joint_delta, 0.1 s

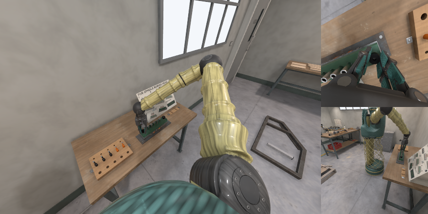R joints 115 55 39 120 -91 -57 97, 610 -307 915, 0 0 -100, 62 78 0, 25. Torso joints 750. Base. Camera 114 -57 1608, 57 -51 -64, -66 -75 0

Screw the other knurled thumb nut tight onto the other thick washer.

R501499500499504497760476 T498 B500500500
